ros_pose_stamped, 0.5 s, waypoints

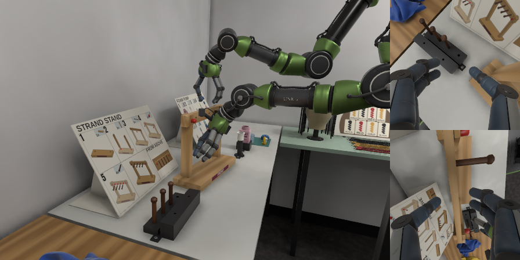R 632 -45 308, 0 0 -100, -99 17 0, 48, tips 0 -33 145, 12 32 146, -12 32 146. L 578 198 161, 39 47 -79, 58 -79 -18, 49, tips 0 33 146, 12 -33 146, -12 -32 147. Base. Camera 328 928 442, 33 -91 -25, -94 -35 3
right_pose: {position: {x: 0.6318, y: -0.0453, z: 0.3082}, orientation: {x: 0.645, y: -0.764, z: -0.002, w: 0.000}}
right_gripper: {position: 0.0480}
right_thumb: {thumb_x: 0.0000, thumb_y: -0.0330, thumb_z: 0.1452}
right_index: {index_x: 0.0115, index_y: 0.0320, index_z: 0.1463}
right_middle: {middle_x: -0.0115, middle_y: 0.0323, middle_z: 0.1465}
left_pose: {position: {x: 0.5778, y: 0.1982, z: 0.1614}, orientation: {x: -0.909, y: -0.267, z: -0.266, w: 0.180}}
left_gripper: {position: 0.0488}
left_thumb: {thumb_x: 0.0000, thumb_y: 0.0333, thumb_z: 0.1457}
left_index: {index_x: 0.0115, index_y: -0.0327, index_z: 0.1464}
left_middle: {middle_x: -0.0115, middle_y: -0.0325, middle_z: 0.1468}
base: {forward: 0.0000, left: 0.0000, turn_left: 0.000}

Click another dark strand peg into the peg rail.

right_pose: {position: {x: 0.6319, y: -0.0451, z: 0.3081}, orientation: {x: 0.645, y: -0.764, z: -0.002, w: 0.000}}
right_gripper: {position: 0.0485}
right_thumb: {thumb_x: 0.0000, thumb_y: -0.0332, thumb_z: 0.1450}
right_index: {index_x: 0.0115, index_y: 0.0314, index_z: 0.1464}
right_middle: {middle_x: -0.0115, middle_y: 0.0318, middle_z: 0.1466}
left_pose: {position: {x: 0.6215, y: 0.2776, z: 0.1408}, orientation: {x: -0.841, y: -0.536, z: -0.062, w: 0.047}}
left_gripper: {position: 0.0493}
left_thumb: {thumb_x: 0.0000, thumb_y: 0.0328, thumb_z: 0.1456}
left_index: {index_x: 0.0115, index_y: -0.0327, index_z: 0.1470}
left_middle: {middle_x: -0.0115, middle_y: -0.0323, middle_z: 0.1468}
base: {forward: 0.0000, left: 0.0001, turn_left: 0.000}
